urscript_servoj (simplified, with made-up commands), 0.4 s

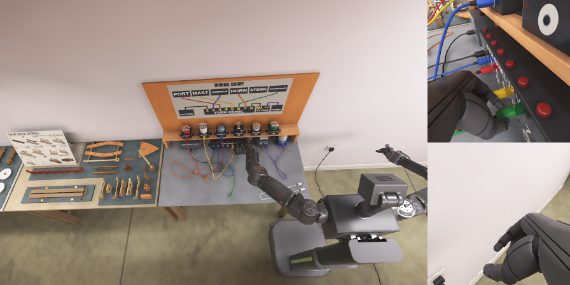R joints 89 78 -120 97 34 -39 138, 540 -474 96, 49 32 -81, 37 -92 -14, 12, tips 13 22 105, 13 57 106, 5 36 62, -9 33 56, -18 33 50. L joints 77 47 -115 58 45 -46 149, 643 492 39, 54 -7 -84, 0 -100 9, 5, tips 11 -29 104, 13 -55 105, 6 -38 53, -8 -36 47, -18 -35 43. Torso joints 753. Base. Camera -167 593 1538, 50 5 -87, -2 -100 -6
right: servoj([1.5571, 1.3530, -2.0942, 1.6900, 0.5947, -0.6784, 2.4126])
right: rq_move(218)
right: set_thumb([0.013, 0.022, 0.105])
right: set_index([0.013, 0.057, 0.106])
right: set_middle([0.005, 0.036, 0.062])
right: set_ring([-0.009, 0.033, 0.056])
right: set_little([-0.018, 0.033, 0.050])
left: servoj([1.3400, 0.8259, -2.0115, 1.0092, 0.7926, -0.8070, 2.5984])
left: rq_move(240)
left: set_thumb([0.011, -0.029, 0.104])
left: set_index([0.013, -0.055, 0.105])
left: set_middle([0.006, -0.038, 0.053])
left: set_ring([-0.008, -0.036, 0.047])
left: set_little([-0.018, -0.035, 0.043])
set_torso([0.753])
set_base([0.000, 0.000, 0.0000])

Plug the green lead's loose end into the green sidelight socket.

right: servoj([1.5573, 1.3544, -2.0941, 1.6911, 0.5943, -0.6784, 2.4130])
right: set_index([0.013, 0.056, 0.106])
right: set_little([-0.018, 0.032, 0.050])
left: servoj([1.4790, 1.1081, -2.0234, 1.5051, 0.6070, -0.8832, 2.5811])
left: rq_move(217)
left: set_thumb([0.012, -0.023, 0.104])
left: set_index([0.013, -0.057, 0.105])
left: set_middle([0.006, -0.038, 0.058])
left: set_ring([-0.008, -0.035, 0.052])
left: set_little([-0.018, -0.034, 0.046])
set_base([0.000, 0.000, 0.0007])
